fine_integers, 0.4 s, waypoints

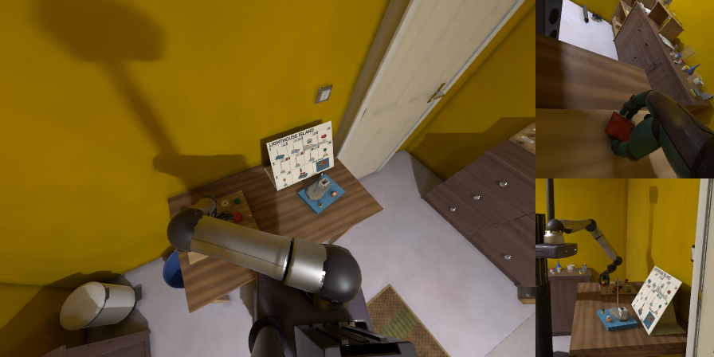R 262 402 832, -1 0 -100, -98 19 1, 47, tips 15 16 124, 24 78 125, 6 78 125, -10 40 66, -21 39 59. Base. Camera 13 154 1751, 56 -3 -83, -5 -100 0
26246,40186,83181,19937,-24209,-72,4677,1479,1581,12423,2354,7755,12543,608,7760,12528,-983,4044,6561,-2121,3889,5946,0,0,0

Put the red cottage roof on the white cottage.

26256,40190,83189,19936,-24208,-73,2438,1483,1933,12435,2359,7240,12552,607,7248,12543,-988,4062,6565,-2093,3889,5946,-6,0,0
